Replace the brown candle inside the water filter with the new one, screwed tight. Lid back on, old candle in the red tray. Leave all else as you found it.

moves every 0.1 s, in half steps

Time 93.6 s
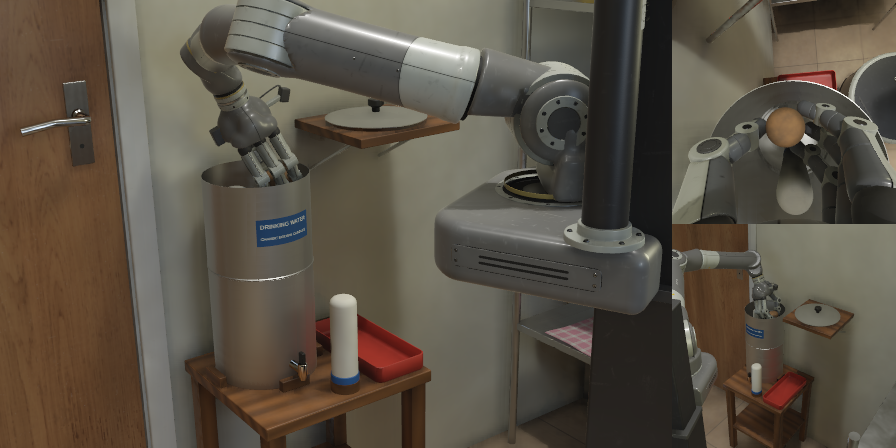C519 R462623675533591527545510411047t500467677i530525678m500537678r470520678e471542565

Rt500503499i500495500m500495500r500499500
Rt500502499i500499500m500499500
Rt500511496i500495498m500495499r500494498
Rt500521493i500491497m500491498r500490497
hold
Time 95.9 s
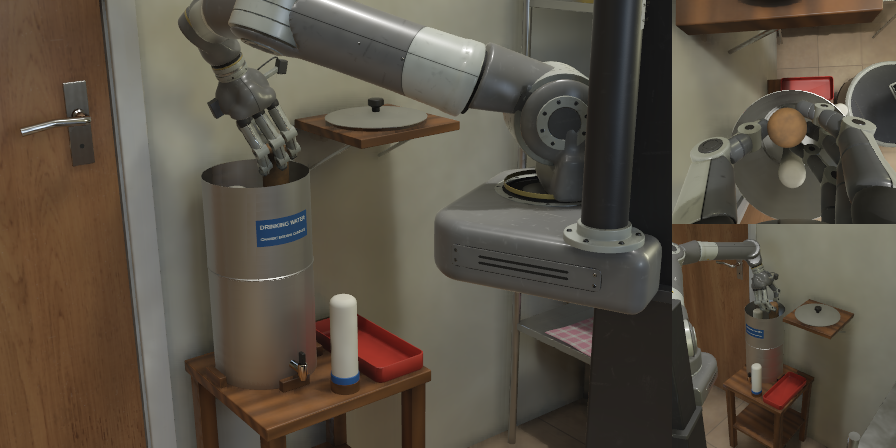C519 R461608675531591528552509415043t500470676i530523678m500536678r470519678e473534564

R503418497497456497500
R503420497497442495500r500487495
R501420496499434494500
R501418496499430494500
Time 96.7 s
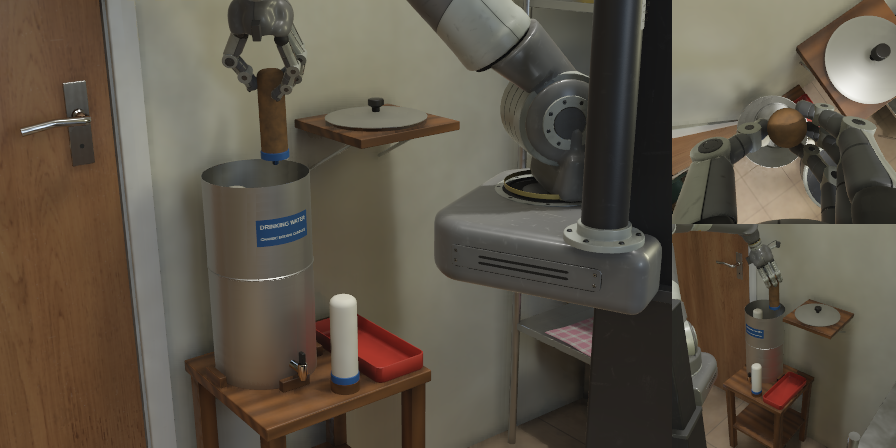C519 R462576674503591541600501492042t500470676i530523678m500536678r470518678e498496555

R540452483494432492500
R556470476492430491500
R571484470489430491500
R583494465488432490500
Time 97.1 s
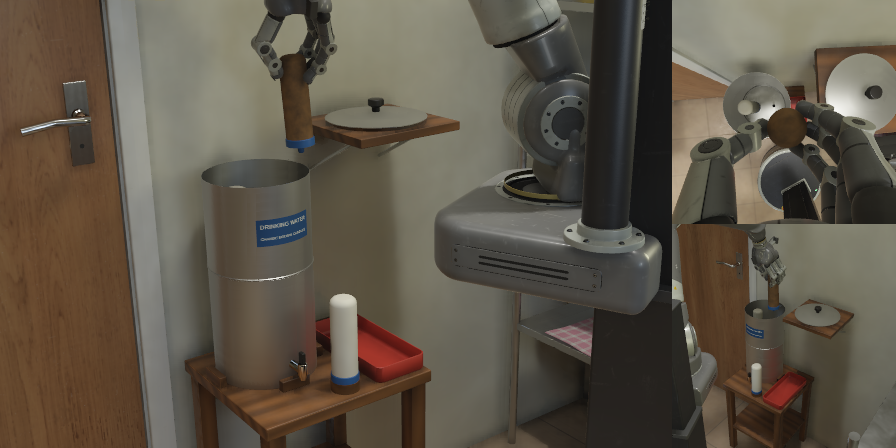C519 R473569668488594533590496544042t500470676i530523678m500536678r470518678e522480559

R587500463489432488500
R586502461489432488500
R586500461487432487500
R587502463489432486500
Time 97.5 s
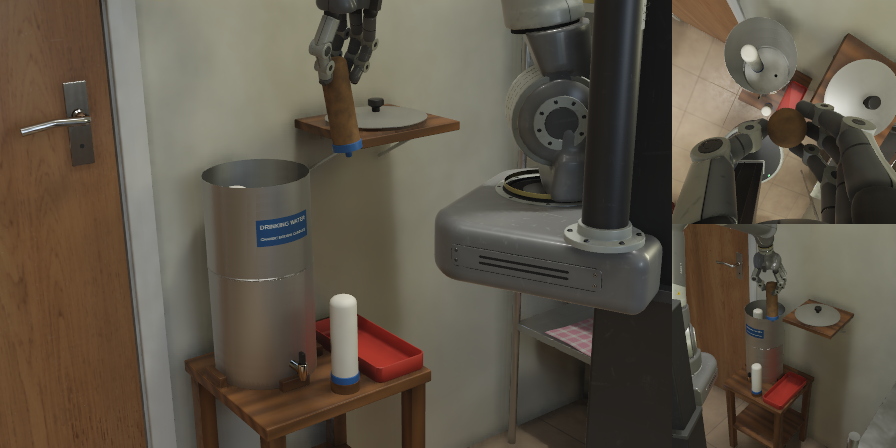C519 R493569660483597518554494584042t500470676i530523678m500536678r470518678e544473562

R584504463489432486500
R582508463489432486500
R573516467490432484500
R565526471494432482500
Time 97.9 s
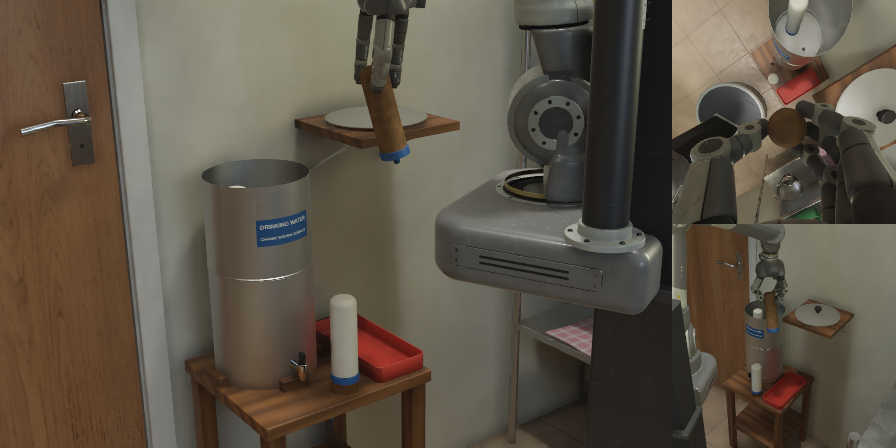C519 R512572651489599503496497600042t500470676i530523678m500536678r470518678e554472562

R554538475496432479500
R547548477498432477500
R536560481502432478500
R528568484505434478500
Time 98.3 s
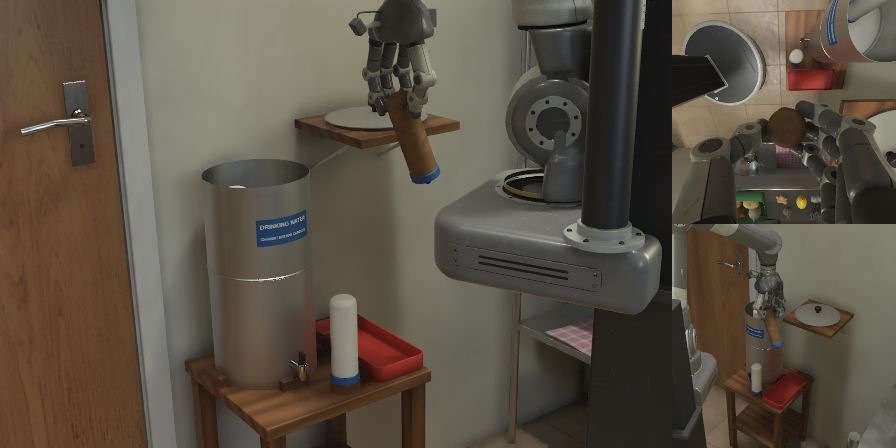C519 R522584646504600501446501584042t500470676i530523678m500536678r470518678e553472562

R520576488508434478500
R513584490511434478500
R512586492513434477500
R513586490512434479500
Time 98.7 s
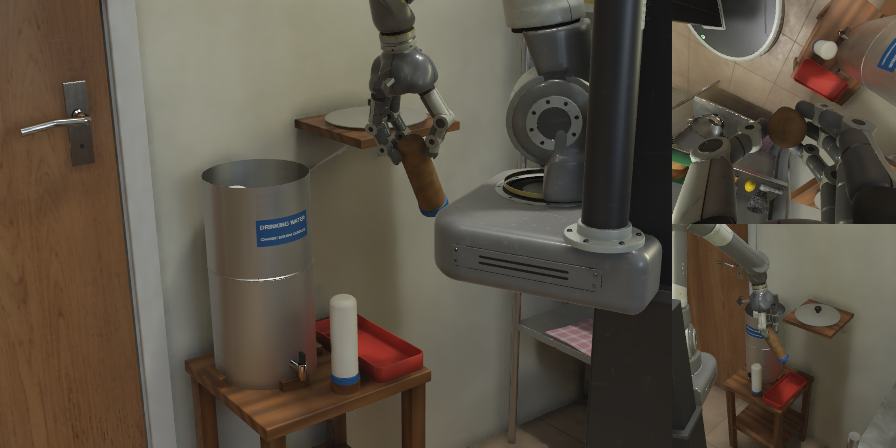C519 R526603644517597515412508547042t500470676i530523678m500536678r470518678e545473563

R512586489512434479500
R510588490512434479500e433518502
R509590495514434480500
R508592499515434484500
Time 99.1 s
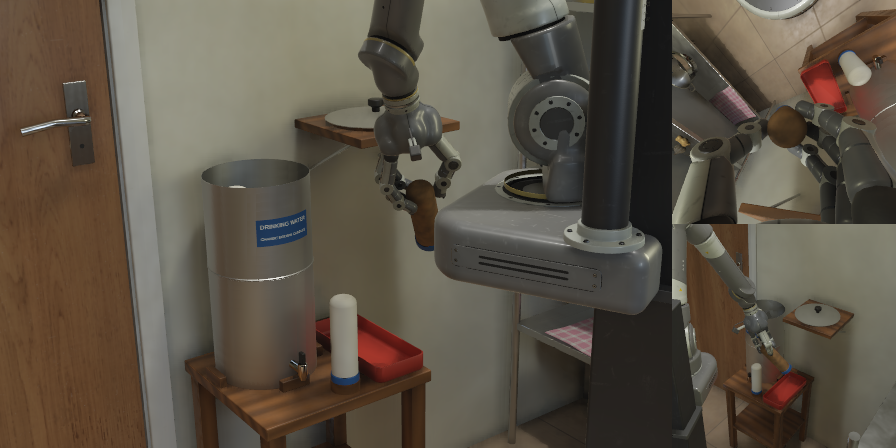C519 R529624644520592533402522499042t500470676i530523677m500536678r470516677e530478565

R501588508514442493500t500523492m500484495r500491496
R495582516509454502500
R487580528508460509500
R481580542509466518500
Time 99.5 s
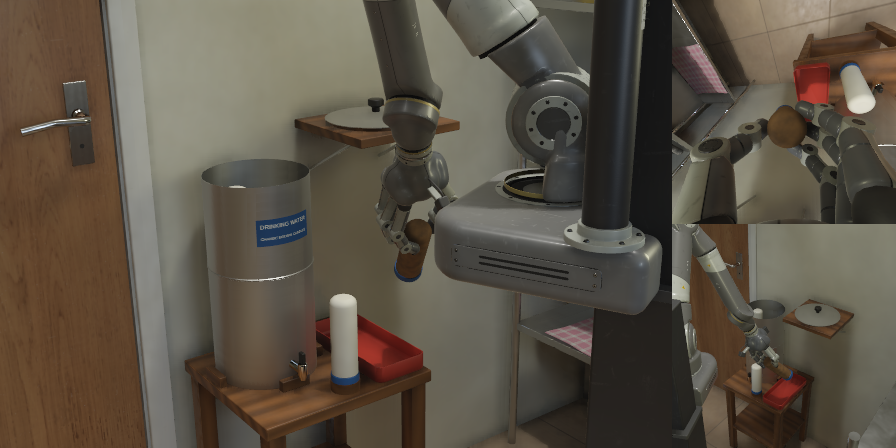C519 R527643649504590544408521466042t500470676i530523677m500536678r470515677e508491573

R473578553505474525500e437592596
R469572560502482533500
R465568565501488537500
R464566569500490538500
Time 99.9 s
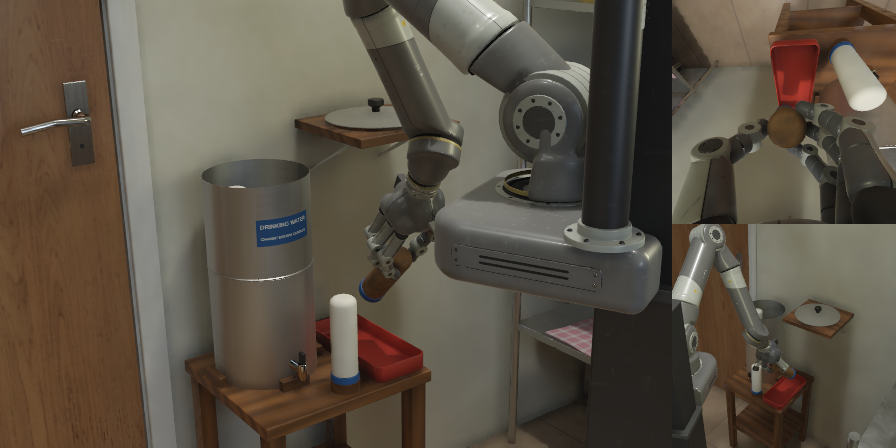C519 R518659661477587544411500454042t500470676i530523677m500536678r470515677e500510596

R463564571498492540500
R465558565498494537500
R471548554497494532500
R477536544500494526500
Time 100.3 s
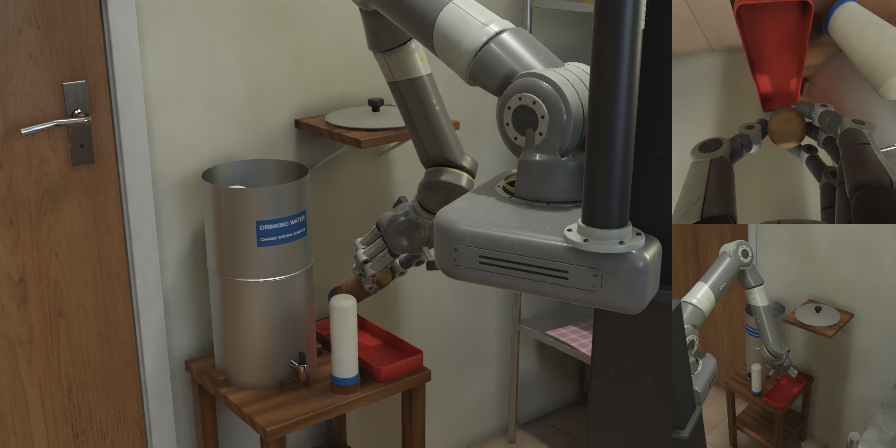C519 R510672674455580540417478449042t500470676i530523677m500536678r470515677e509525620

R485526534500496518500
R489516522500498513500i500488496r500493497
R494508513501500508500
R498504506
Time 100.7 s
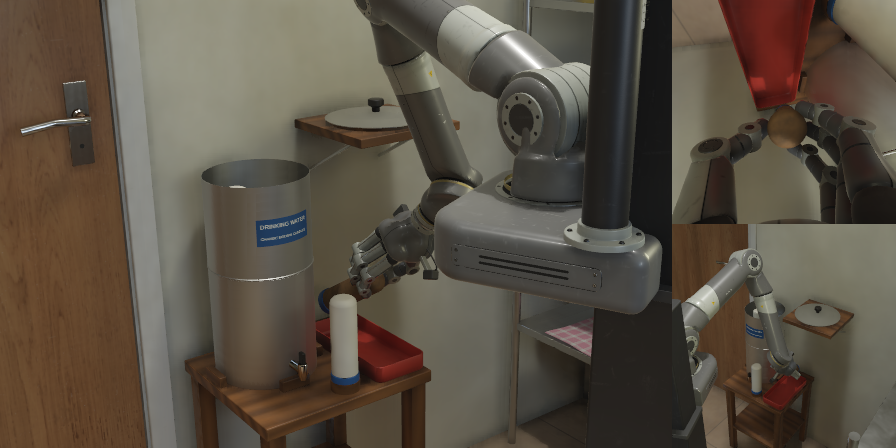C519 R508676678448576539419471448042t500470676i530523677m500536678r470515677e514532627

hold
hold
R502500501
R506512499t500519494i500490498m500486496r500495499
R510526498502498501500t500517495i500491498m500487496r500497499
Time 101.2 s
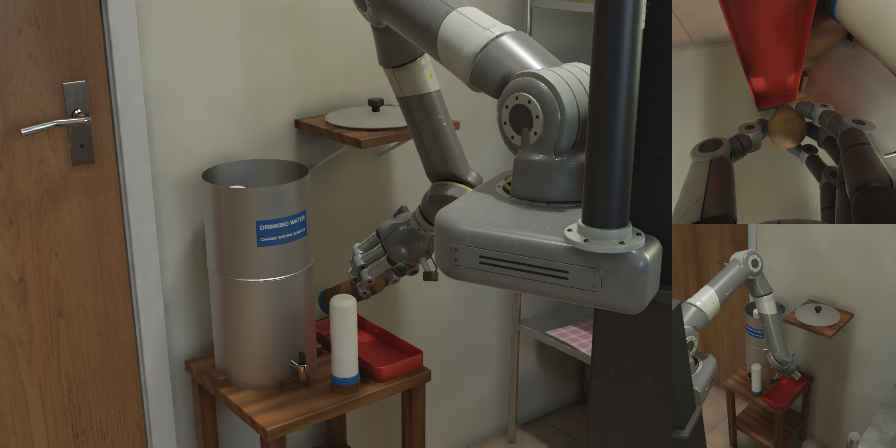C519 R509677678448576539419471448042t500470676i530523677m500536678r470515677e514533628

R511538496t500514496i500492498m500488496r500498499
R512544494t500513496i500493498m500489496r500499499e500548518
R511548493t500512497m500489497r500499500
R509548489503500503500t500511497
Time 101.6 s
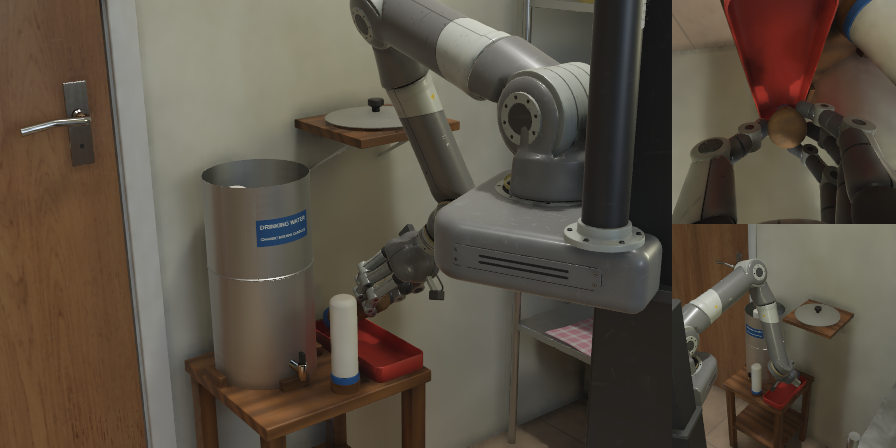C519 R511687677447576539420471447043t500470676i530523678m500536678r470515677e514543632

R506542479505500504500i500494498m500490497r500500501
R506538471505498504500t500510497
R504538470i500494499m500491498
R502538473497496497500i500494498r500501502
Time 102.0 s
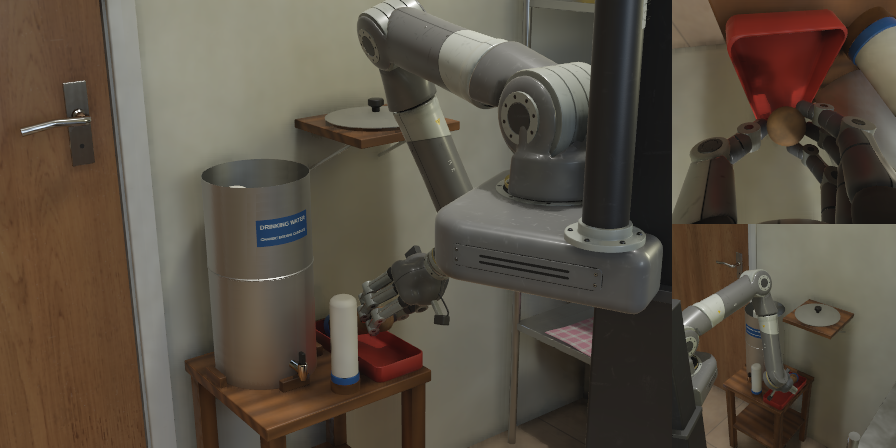C519 R512694673444571543421471445044t500469676i530524679m500535677r470515675e517552636

R499536476t500511497m500492498r500502503
R497530482491496495500m500493498r500507505
R496522489486492491500i500488495m500495499
R495518493479488485500i500488495m500496499
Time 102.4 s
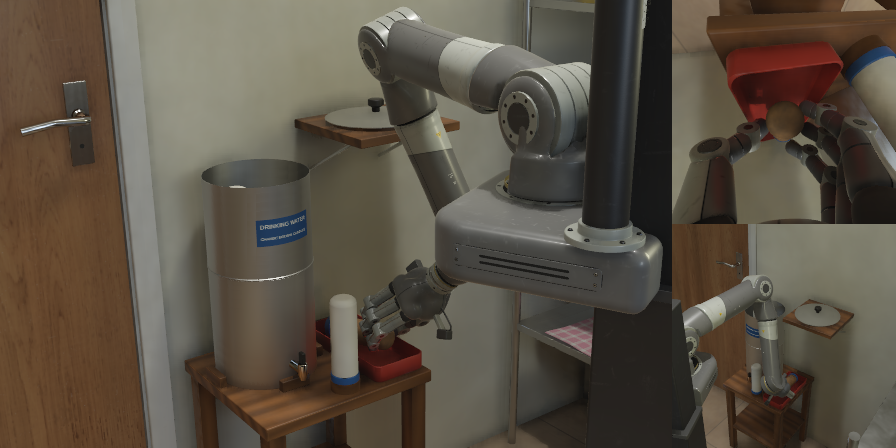C519 R512699669444572540423471444041t500468676i530528680m500533677r470514674e516557636

R494516495474488481500
R494512498471490479500m500499500r500503503
R497510500474492478500i500485495r500501502
R499506502480492484500t500508498i500488496r500498500
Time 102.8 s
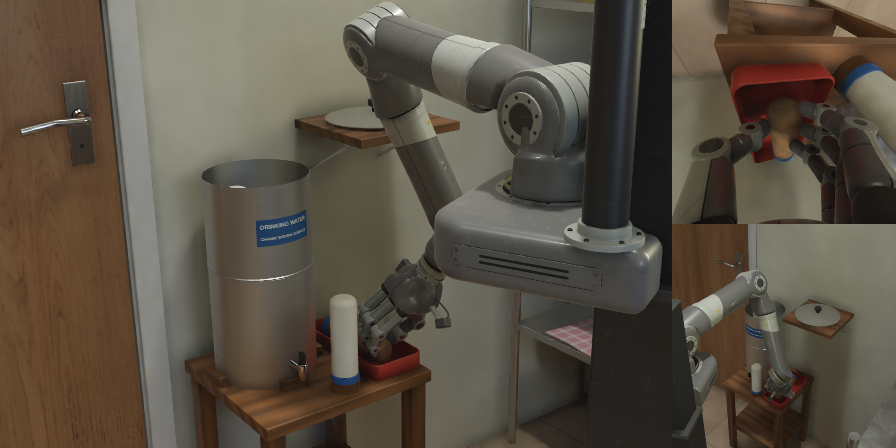C519 R511703668451585521424470443036t500472675i530525678m500530676r470520679e511554632

R498502499488496490500t500504499i500496499m500502501r500496499
Rt500503499
Rm500502501
hold
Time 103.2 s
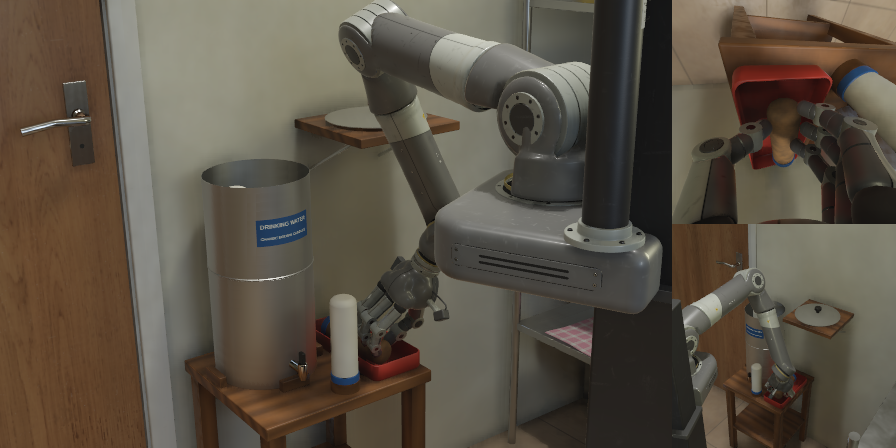C519 R511703668454587516424470442037t500472675i530525678m500532677r470520679e509553631

R501506498497500497500
Rt500499500i500501500m500502500r500501499
R503506497t500491500i500509500m500506500r500512500
R505502494t500486501i500513500m500507501r500516500
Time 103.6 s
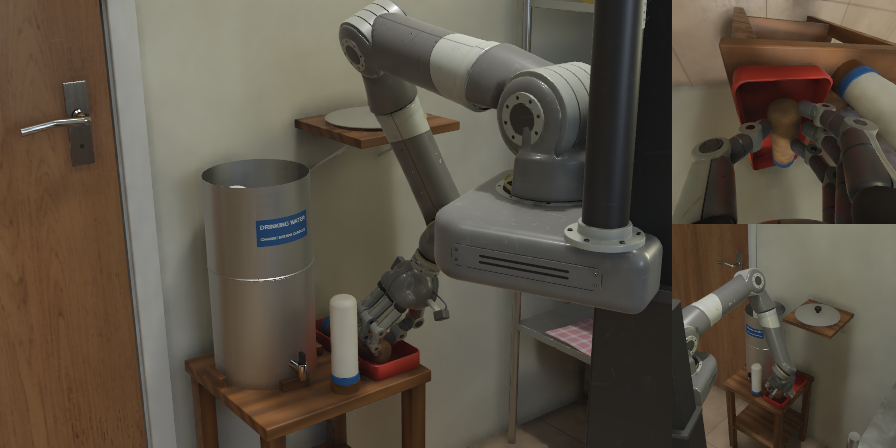C519 R511703668454587515424470442040t500471675i530527678m500534678r470523678e509553631

R505494491t500486501i500514500m500506501r500518500
R502482494
R503476497m500502500
R501468498t500498500
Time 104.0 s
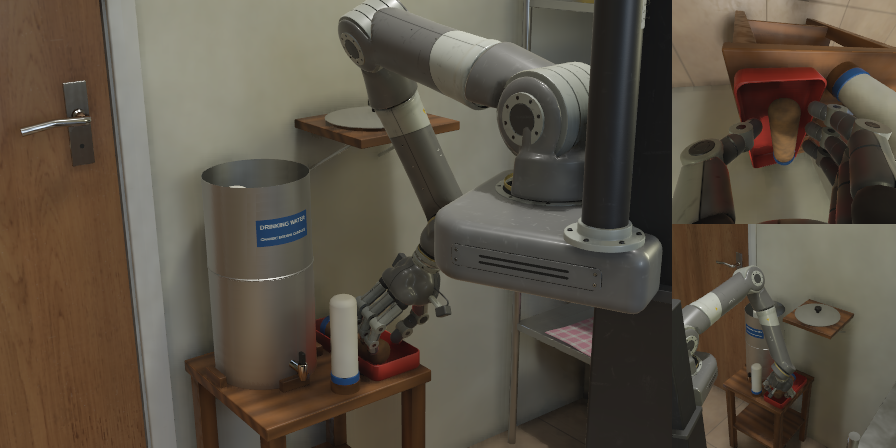C519 R512700667455588515424471443059t500458676i530540678m500540678r470540678e509550630

R501464498e493468486
R500476500
hold
hold
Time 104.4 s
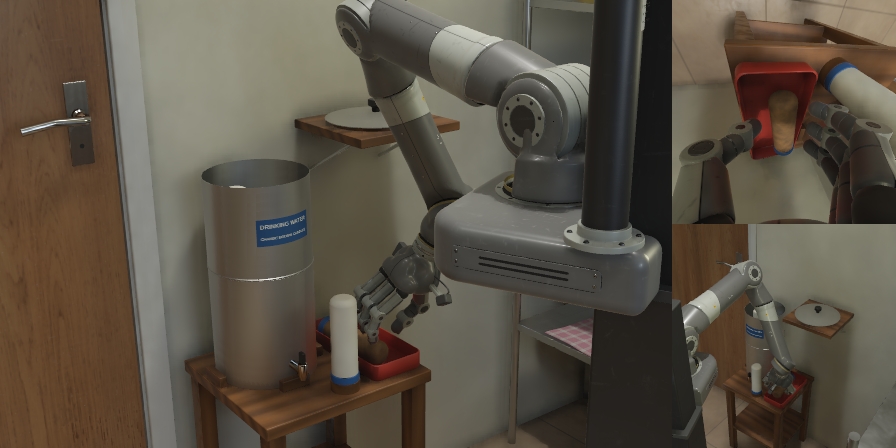C519 R512695666455588515424471443060t500457676i530540678m500541678r470541678e508546629

hold
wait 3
R500502500
hold
hold
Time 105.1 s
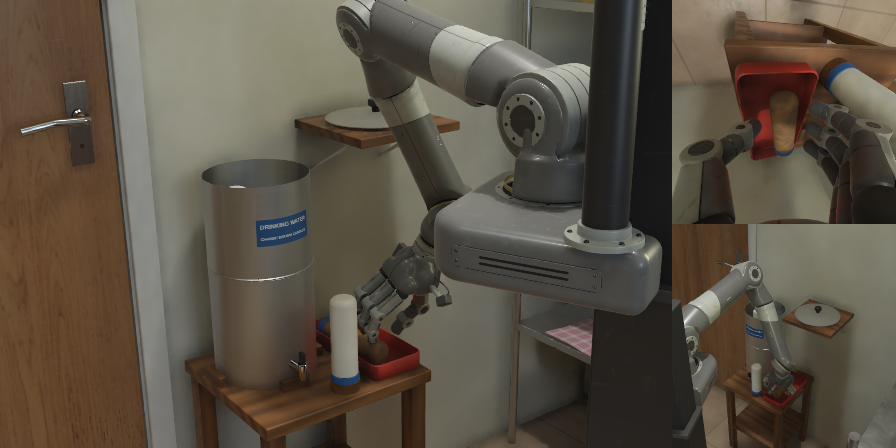C519 R512695666455588515424470443060t500457676i530540678m500541678r470541678e509546629

hold
R501484498501500498500t500497500i500503500m500503500r500503500
R504466498
R507446495501502496500
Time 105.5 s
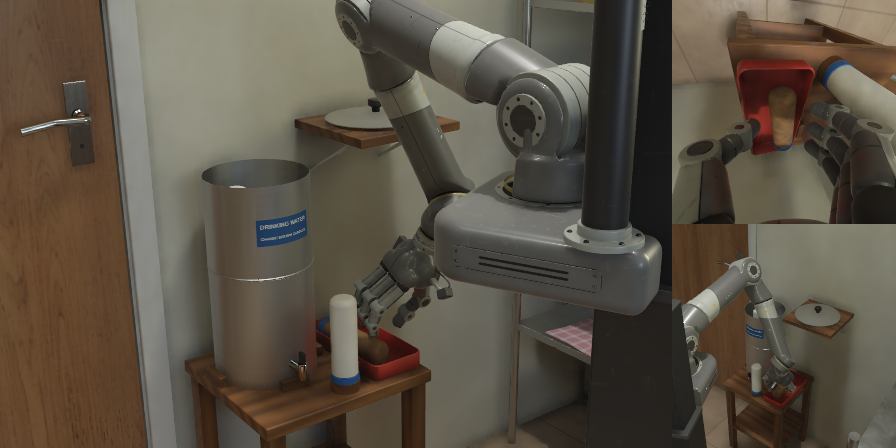C519 R513690666456588516423472443064t500455676i530542678m500543678r470543678e508543628

R509428492501504496500
R510410490502504494500
R510400488502504494500e494408444
R503398477504504493500
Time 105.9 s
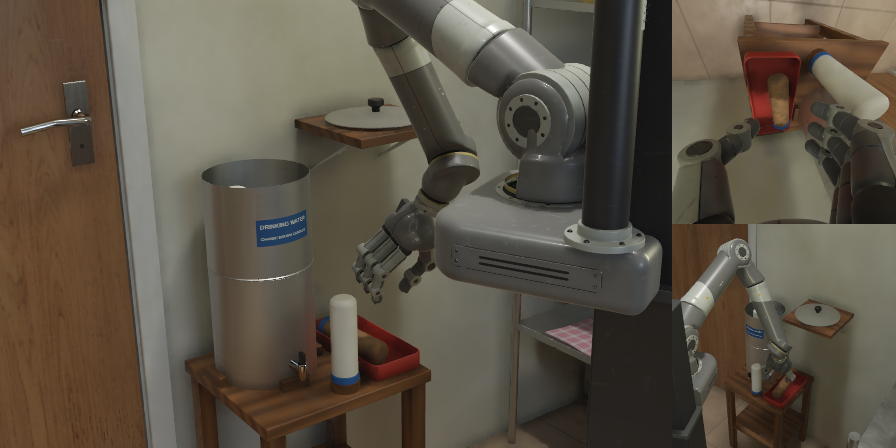C519 R515670663460590519420476445065t500455676i530543678m500543678r470543678e508525618

R492406462504506488500
R474426443505508484500
R461448427507510482500
R448470424508510484500e460454385
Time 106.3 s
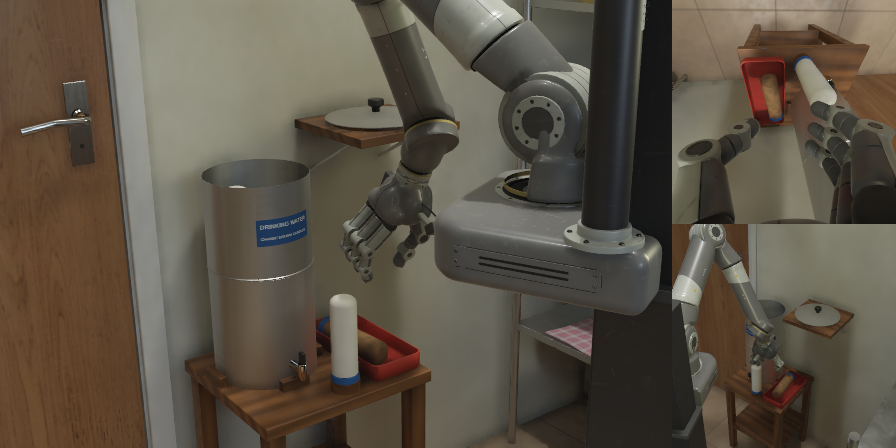C519 R510655650472592526415488449065t500454676i530543678m500543678r470543678e504506596

R442490429507510485500e454478392
R446504443504508485500e458494412
R452510458504506488500e469504431
R464510471504504493500e477506453
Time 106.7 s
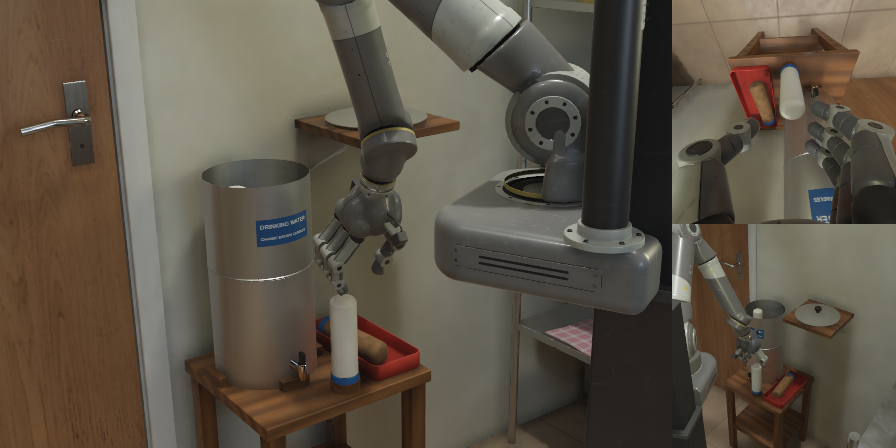C519 R499656639482593531411498454065t500454676i530543678m500543678r470543678e495503576

R476506478501502496500
R488502490
hold
R500500500500500500500
R500500500
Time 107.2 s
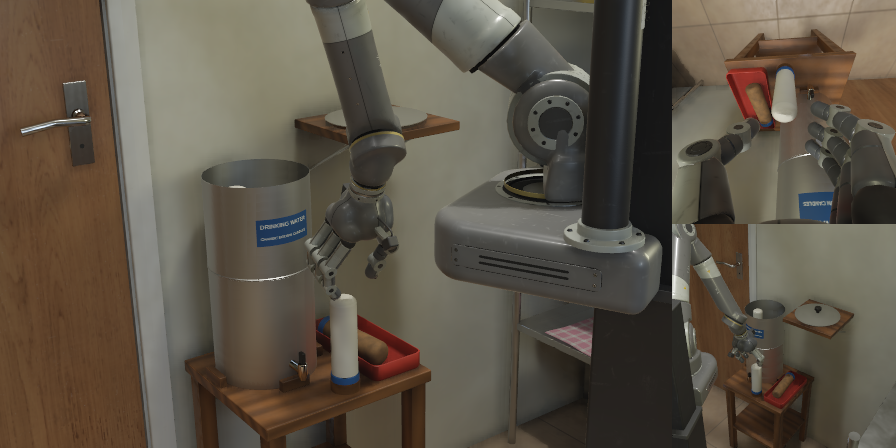C519 R496656637484593532411500455065t500454676i530543678m500543678r470543678e493504572

R500502500
R498512506
R496524512
R493536515
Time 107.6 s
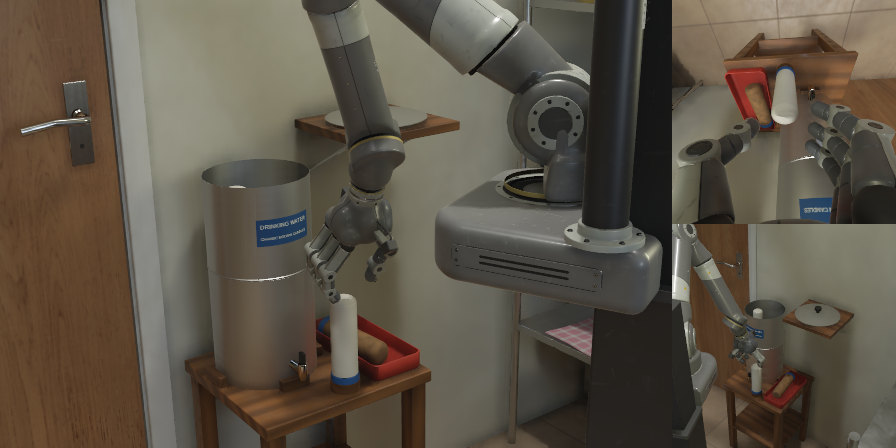C519 R496659638484593532411500455065t500454676i530543678m500543678r470543678e491507574

R493544515
R494542513
R496538512
R494532511
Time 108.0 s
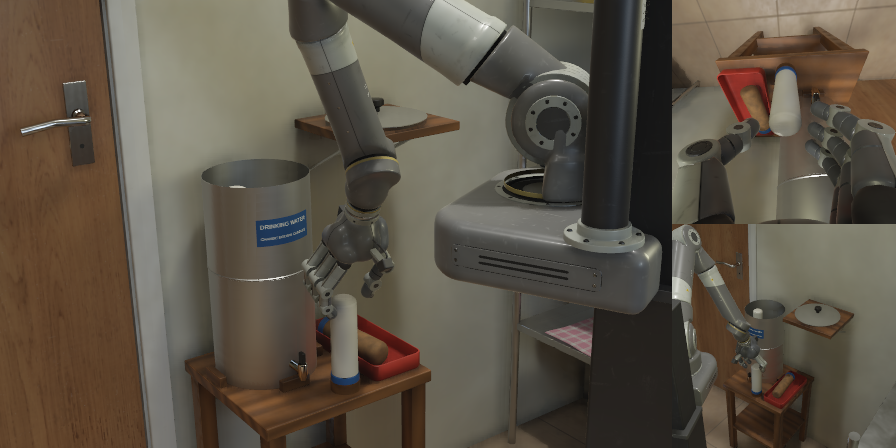C519 R494668641484594532411500455065t500454676i530543678m500543678r470543678e485517578

R496528507
R498522506
R499516504
R497508503
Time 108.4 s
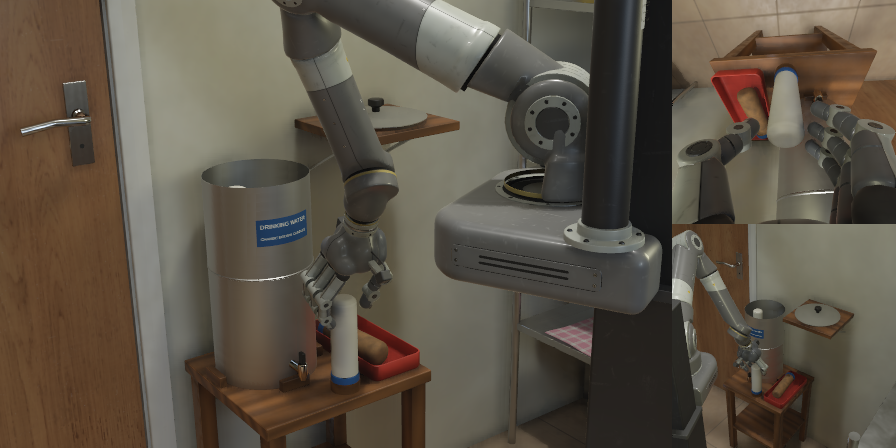C519 R494674643484594532411500455065t500454676i530543678m500543678r470543678e482522580

hold
hold
Rt500504500i500497500m500496500r500497500
Rt500505500i500495500m500495500r500495500
Rt500505500m500495500
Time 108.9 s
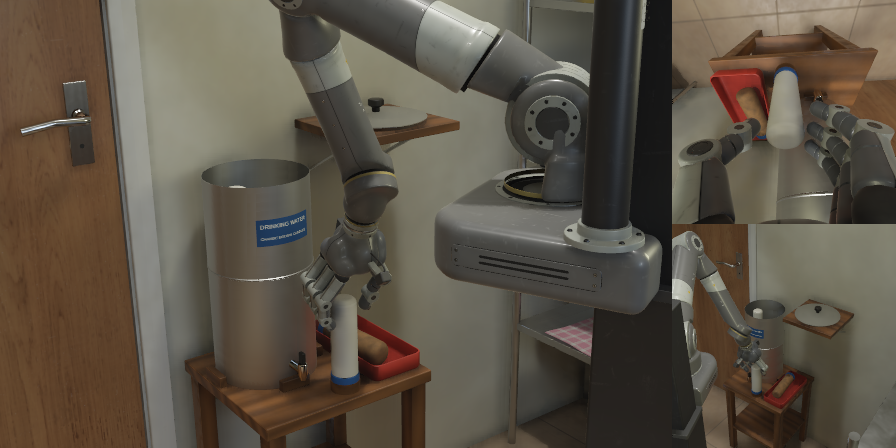C519 R494674643484593532411500455061t500457676i530541678m500541678r470541678e482522580

Rt500505500i500495500m500495500r500495500
Rt500505500i500495500m500495500r500495500
Rt500506500i500495500m500494500r500495500
Rt500506500i500495500m500494500r500495500
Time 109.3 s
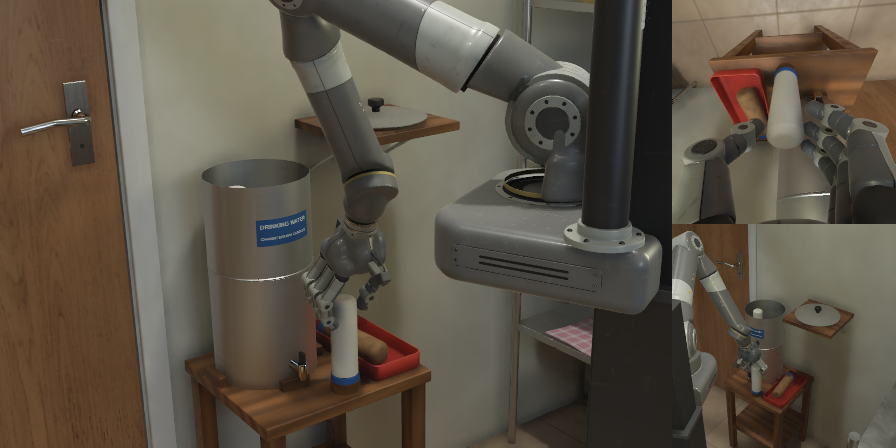C519 R494674643484593532411500455051t500462676i530536678m500536678r470536678e482522580

Rt500506500i500495500m500499500r500495500
Rt500506500i500495500r500495500
Rt500500499i500495500r500495500
Ri500495500r500495500
